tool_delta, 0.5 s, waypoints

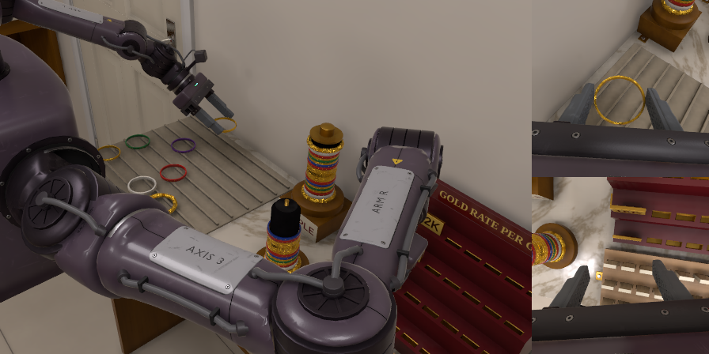R 203 629 587, 2 96 27, 78 15 -60, 78. L -74 669 1090, 74 64 -21, -28 0 -96, 64. Base. Camera 797, 3 61 79, 100 -5 0

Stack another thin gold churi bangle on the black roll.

R500500500 L620648547494500504498 B500500500
